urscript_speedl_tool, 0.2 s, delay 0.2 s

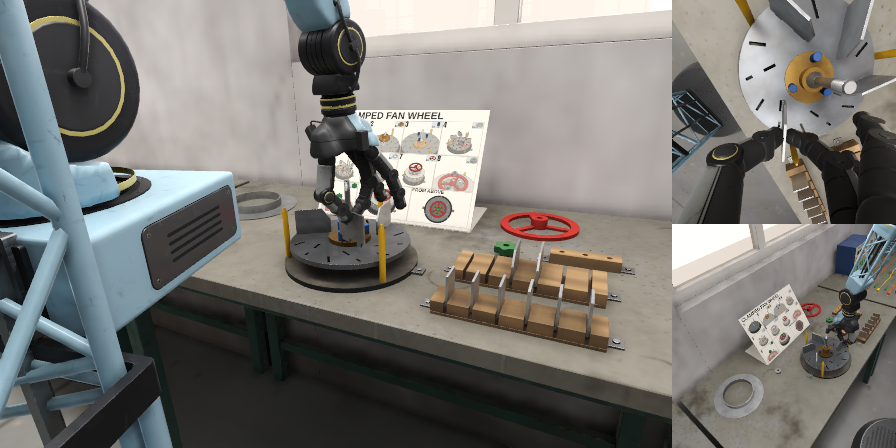R 11 260 757, 6 100 3, 82 -6 57, 0, tips 0 -11 175, 30 98 175, 0 10 177, -30 94 176. Base. Camera 400, -2 35 94, 100 6 0

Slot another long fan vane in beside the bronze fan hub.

speedl(in_tool([0.001, -0.002, 0.004, 0.00, 0.00, 0.00]), a=5)
rq_move(255)
set_thumb([0.000, 0.000, 0.000])
set_index([0.000, 0.000, 0.000])
set_middle([0.000, 0.000, 0.000])
set_ring([0.000, 0.000, 0.000])
set_base([0.000, 0.000, 0.00])
